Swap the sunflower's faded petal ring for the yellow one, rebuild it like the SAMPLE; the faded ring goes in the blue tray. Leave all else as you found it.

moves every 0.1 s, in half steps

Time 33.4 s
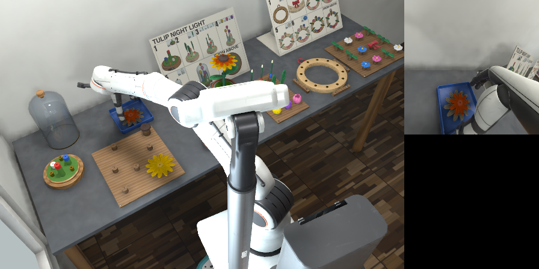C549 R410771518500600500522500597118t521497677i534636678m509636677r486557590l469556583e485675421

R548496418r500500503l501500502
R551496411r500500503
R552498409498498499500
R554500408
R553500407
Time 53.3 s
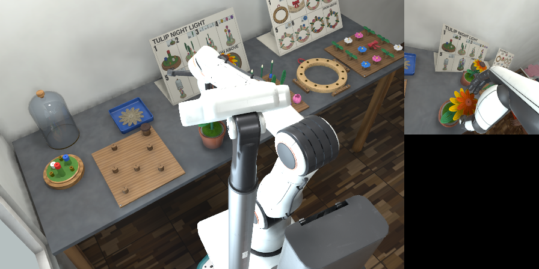C549 R495733486500600500519500598074t522518676i534614678m509613678r486559585l469558577e544650363

R501512498
R503510499
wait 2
R500502500
hold
Rt499503500m500498500
Rt500501500i500499500m500499500
R500500500t500499500i500501500m500501500
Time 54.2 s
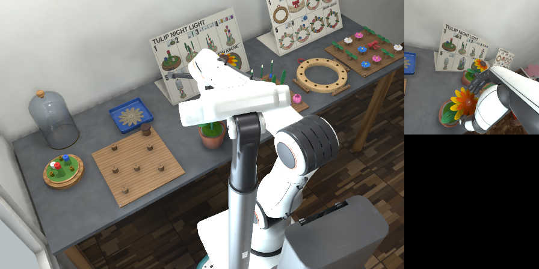C549 R495735486500600500519500598075t522517676i534614678m509613678r486559585l469558577e544650364

Rt500499500i500502500m500502500
Rt500498500i500503500m500502500
Rt500497500i500503500m500503500
R503496499t500495500i500506500m500506500r500500501l500500501
R503486499r500498504l501498503
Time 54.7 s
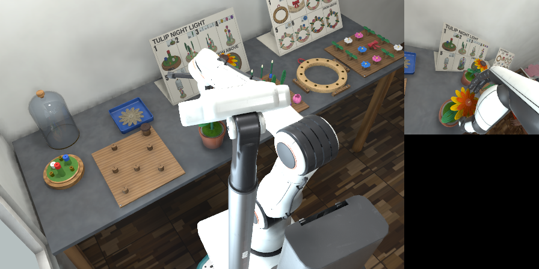C549 R495734486500600500519500598085t522513676i534620678m509619678r486558586l469557578e544650364

R500476500t500498500r500499506l501498505
R500474500r500499506l501499505
R501476498m500501500r500500503
R502484501r499500503l500500502
hold
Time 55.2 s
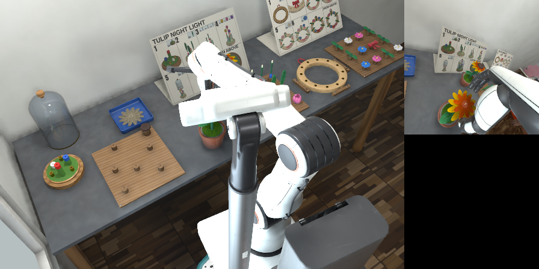C549 R495729486500600500519500598088t522511676i534621678m509621678r486557593l470556584e544651363

Rl500500501
hold
R501496498t500504500i500498500m500497500
R498484499t500509500i500492500m500492500
R493470501t500513500i500489500m500488500
R473470506t500512500i500488500m500488500
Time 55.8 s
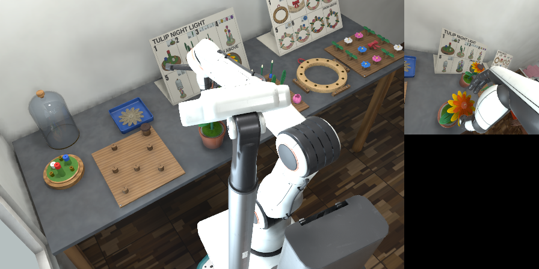C549 R495726486500600500519500598072t522520676i534614678m509613678r486557594l469556584e544650363

R449478510t500510500i500489500m500490500
R424492514t500502500i500494500m500495500
R405502516t499502500i500496500m500497500
R397510520t500502500
R397514520t500504499i499496499m500497499r500500499
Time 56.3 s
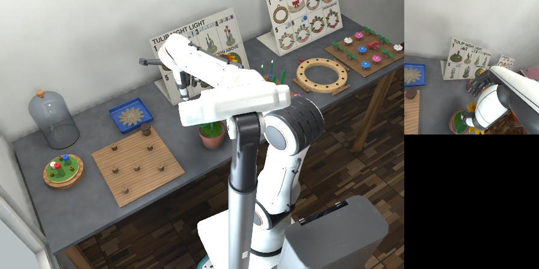C549 R473724490501600500519500598053t521529676i534603678m509603678r486557594l469556584e537648377

R402526517t500501500i499500500m500499500r501500500
R407542517t500503500i500498500m500498500
R418560516t500509499i500496499m500496499r500501496l501501497
R428572514t500500501i500501500m500501500r499500500l501500500
R436582511t500497501m500503501
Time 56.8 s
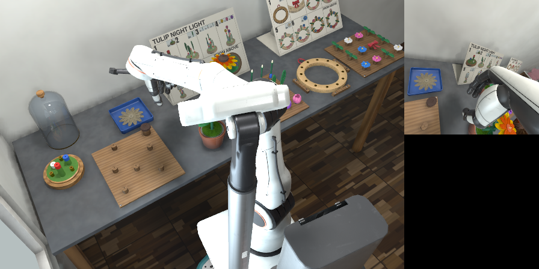C549 R449737494501600499519501598042t522536676i533599677m509599677r486557592l470556583e522650392

R440586511l500499502
R442588511t500498500r500500501
R445586510
R448582509
R455572508
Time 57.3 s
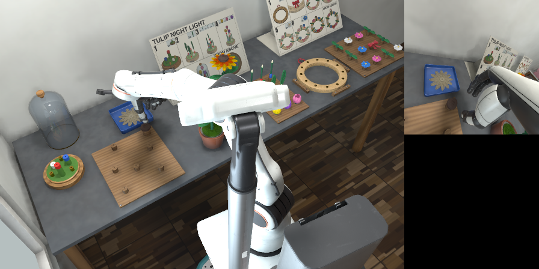C549 R433761497501600499519501598050t521531677i533602678m509602678r486557594l470555585e505656404

R469550506
R481532503
R492512503
hold
R504498500
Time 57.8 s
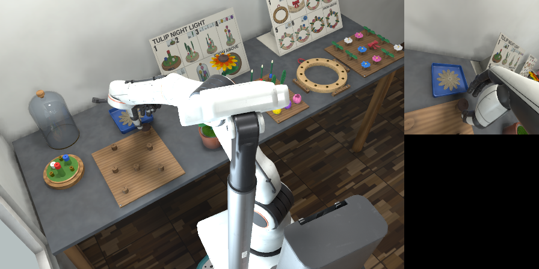C549 R427769498500600499519501598050t521531677i533602678m509602678r486557594l470555585e500659407

hold
R503498499
hold
R503506499
R502518501502500501500
R502530501
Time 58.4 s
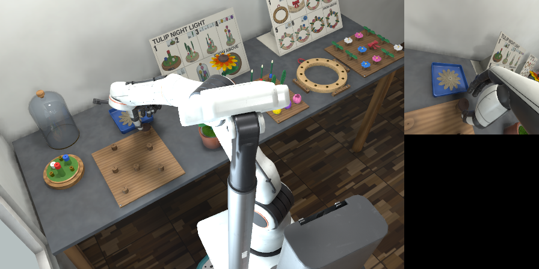C549 R427771498500600500519500598050t521531677i533602678m509602678r486557594l470555585e499660408

R502536501
R503534499
R503526499
R503512499
hold
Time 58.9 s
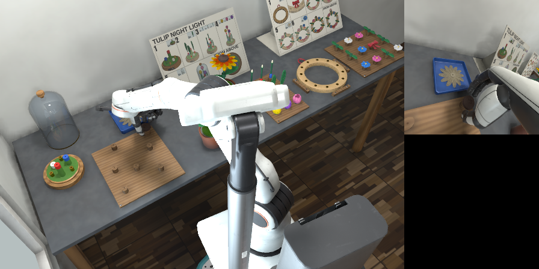C549 R427779498500600500519500598050t521531677i533602678m509602678r486557594l470555585e497662410

hold
R503498499
hold
Rt500506500i500495500m500495500
hold
Rt500506500i500495500m500495500
Rt500505500i500495500m500495500
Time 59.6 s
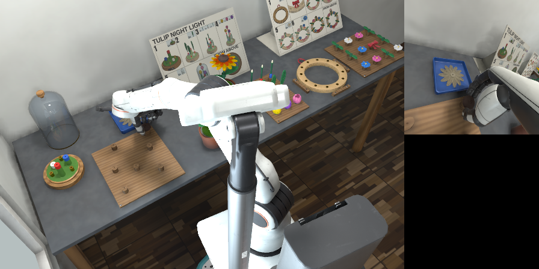C549 R427779498500600500519500598040t522536677i533597678m509597678r486557594l470555585e497662410

Rt500502499i500499499m500499499r500500499
Rt500506498i500498499m500498498r500501497l501501497
Rt501510497i500497499m500497498r500500496l501501496
Rr500500496l501501496
R503492499i499496499m500496499r500500496l501501496
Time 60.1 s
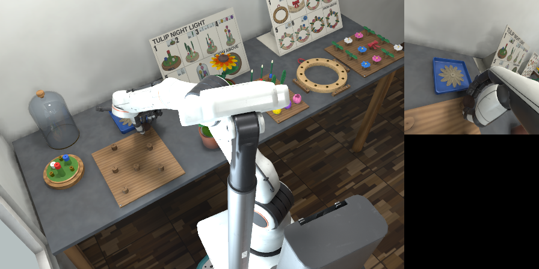C549 R427779498500600500519500598037t522538676i534597678m509597677r486557589l470556580e497662410

R503480499t500507499i499495499r500500496
R505460498r500501496l500501497
R512442497r500501496l500501497
R525428494
R542418490r500501496l500501497
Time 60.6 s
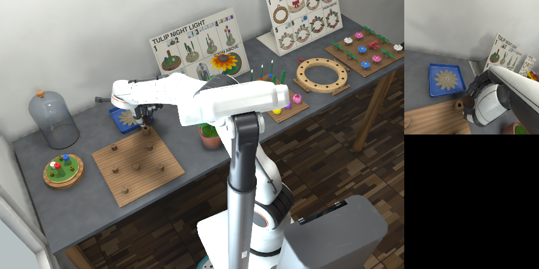C549 R431766497499600500519500598037t522538676i533596678m509597677r486558583l469558575e502658406

R553414489
R560412489r499501497l500501497
R558414489
R559414487r499502499
R561414486
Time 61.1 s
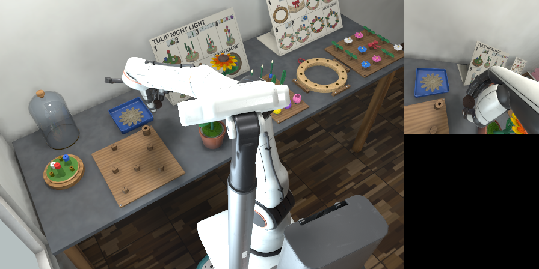C549 R446742494499600501519499598037t522538676i533596678m509597677r485560580l469559572e518651395

R565418487
R572424486
R582436484
R590454481
R597472480
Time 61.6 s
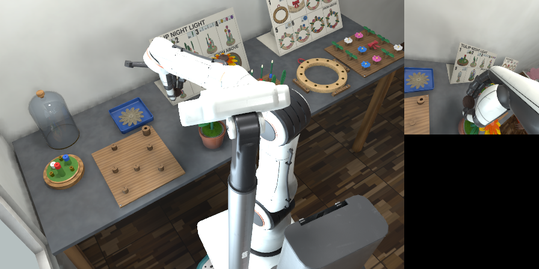C549 R467726490499600501519499598037t522538676i533596678m509597677r485560580l469559572e534648381

R601486480
R601496480
R596502482
R589506483
R567512486
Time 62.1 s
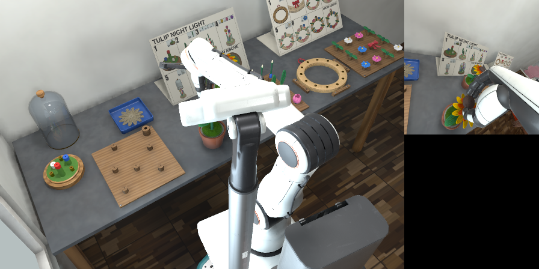C549 R492725486499600501519500598037t522538676i533596678m509597677r485560580l469559572e544650365

R538520493
R516520498
hold
hold
hold
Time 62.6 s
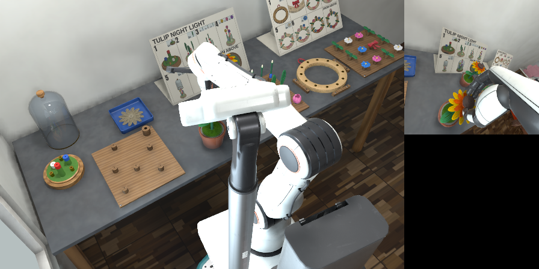C549 R495728485500600500519500598037t522538676i533596678m509597677r485560580l469559572e545651362

R500502500
R500506500
R500508500
R500508500499500497500
R500510500
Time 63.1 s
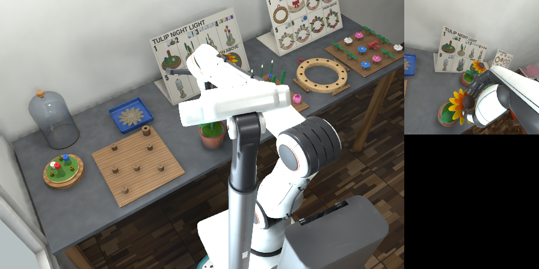C549 R495730485501600500519500598037t522538676i533596678m509597677r485560580l469559572e545651363

R500510500
R500510500
R500510500
hold
R503502499
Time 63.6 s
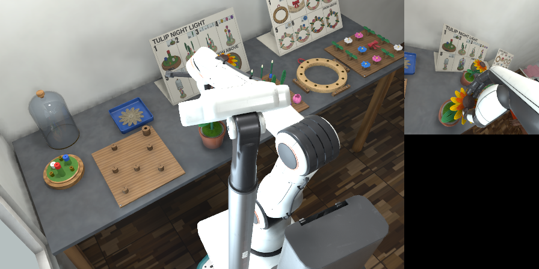C549 R495733485501600500519500598037t522538676i533596678m509597677r485560580l469559572e544650363

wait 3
R500500500
hold
R500502500
R500502500
hold
R500500500
hold
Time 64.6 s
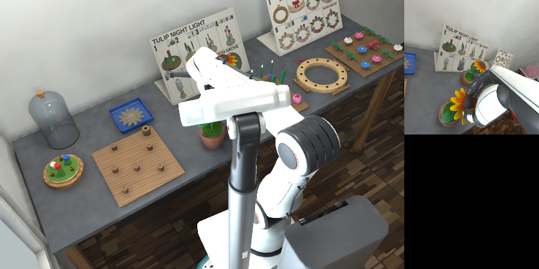C549 R495733485501600500519500598037t522538676i533596678m509597677r485560580l469559572e544650363

hold
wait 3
R503498499t500505499i500498500m500498500
Rt500501500i500499500m500499500
R500498500t500499500i500501500m500501500
Rt500498500i500502500m500502500
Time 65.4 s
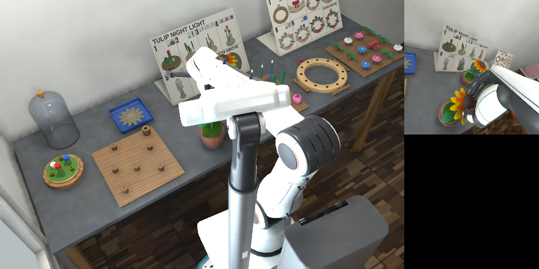C549 R495733485501600500519500598039t522537677i534597678m509597678r485560580l469559572e544650363

Rt500498500i500502500m500502500
R502498501t500498500i500502500m500502500
R502492501t500497500r500499502l501498503
R503486499i500501500r500499505l500498505
R501484498i500501500m500501500r501496507l501496505
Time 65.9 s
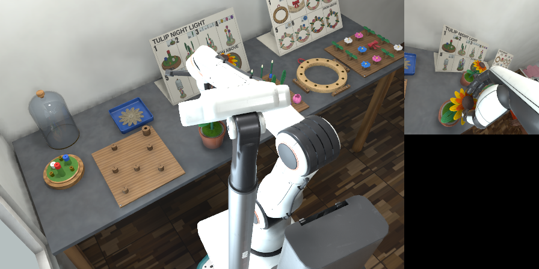C549 R495731485501600500519500598045t521533676i534600678m509600678r486559583l469558575e544650363

R500486500r500498508l501498507
Rr500499506l501500505
Rr500501505l500501504
Rr500500503l501500503
Rr500500502
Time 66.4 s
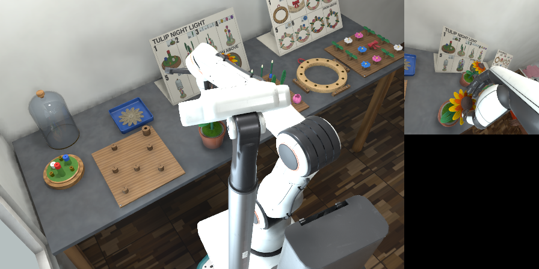C549 R495729485501600500519500598047t521533676i534600678m509601678r486557593l470556584e545650363

Rt500502500i500497500m500497500
Rt500508500i500492500m500492500r500500501l500500501
Rt500504500i500496500m500496500
Rt500506499i499497499m499498499r500500499l500500499
Rt500501500i500498500m500498500r499500500l501500500
Rt500503500i500496500m500496500r500500501
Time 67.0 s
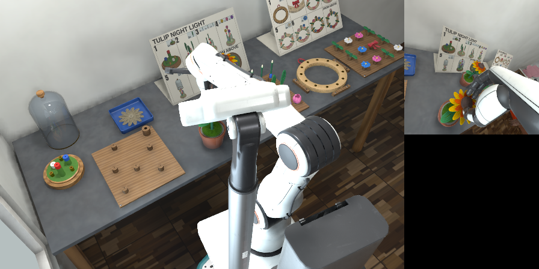C549 R495729485501600500519500598033t522540676i533594678m509595677r486557593l470555584e545650363

Rr500500501l500500501
Rt500503500i500496500m500496500
Rt499500500i500501500m500501500
Rt500508498i499496499m500496499r500500498l501500498
Rt500501500i500499500m500498500r500500499l501500500
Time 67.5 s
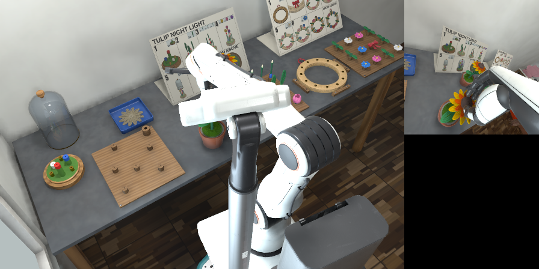C549 R495729485501600500519500598022t521546675i533588677m509589677r486557593l470555584e545650363

Rt500503500i500499500m500499500l501500500
Rt501510498i500495499m500496499r500501497l500501497
Rt502520494i499490497m499491496r500500496l501500496
Rt502516495m499492497r500500496l501501496
R501504498t499488504i501506502m500505503r500500503l500500503
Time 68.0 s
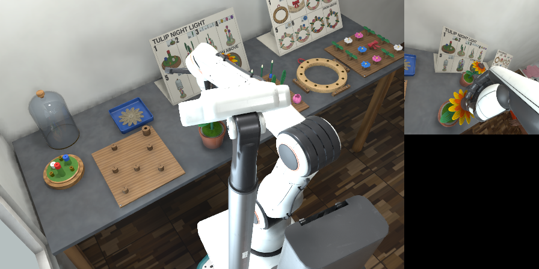C549 R495729485501600500519500598000t523562671i533580675m508581674r486557589l470556580e545650363

R501512498t498480506i501510503m501508504r500500503l500500503
R503516499t498479506r500500503
R503522499t498484503i500501500r500500502l500499502
R501522498t499489502i500499500
R501524498t499493501m500503502l500500501
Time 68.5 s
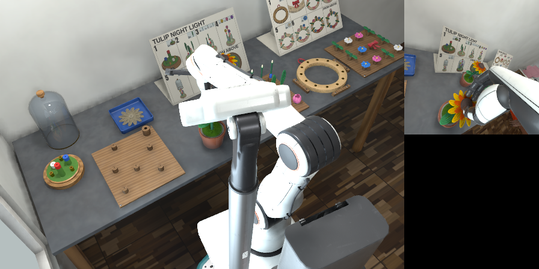C549 R495730486501600501519499598025t521541677i534589678m509587676r486557594l470555585e544650363

R502524496
Rt500496501m500504503
hold
Rt500503500i500499500m500503502r500500499
R502522496t501505499i500498500m500502502r500500498l501500499
R502512496t501499499i500504500m500506502r500500499
R502498496t500489500i500514500m500515502
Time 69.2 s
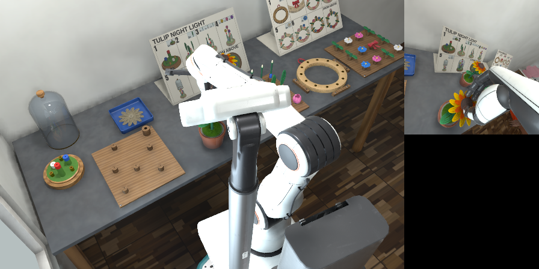C549 R495730485501600501519499598027t521542676i534590678m509590676r486557593l470555584e545650363

R501474498t500482500i500520500m500520502r500500501l500500501
R501450498t500484500i500516500m500517501
R502430496
R502420496
R502422495
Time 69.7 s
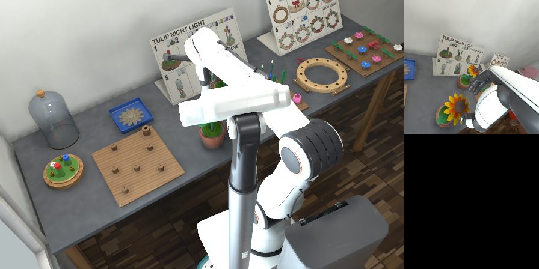C549 R495714484501600501519499598065t521523676i534609678m509610678r486557594l470555585e546651361

R502434495
R502454495
R502470496
R503486499m500499500
R502496501
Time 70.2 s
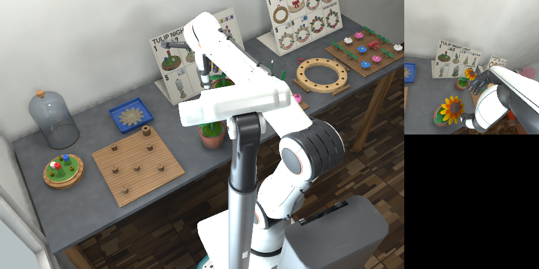C549 R496705483501600500519500598065t521523676i534609678m509610678r486557594l470555585e546651361

hold
hold
hold
hold
hold
